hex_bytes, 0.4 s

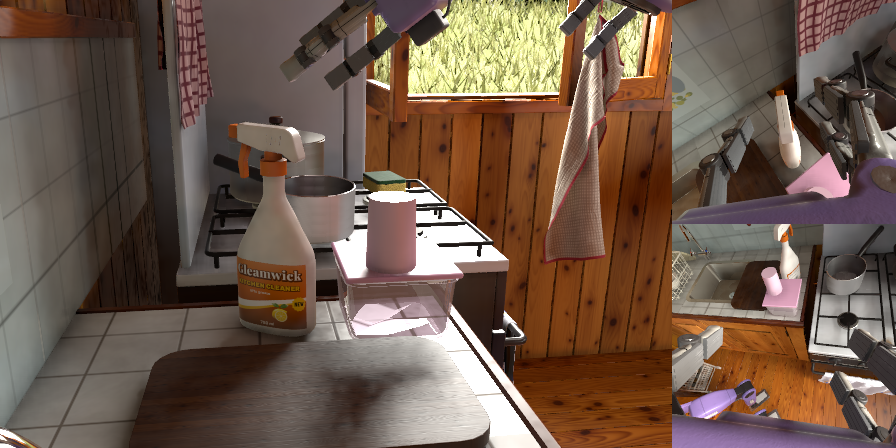R 392 -17 972, -67 64 -38, -17 36 92, 128. L -27 26 753, -74 58 34, 36 -7 93, 79. Camera 341, 0 28 96, 100 0 0

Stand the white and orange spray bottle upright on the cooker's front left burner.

8017FF8018018007FF0017707788FD822801802622
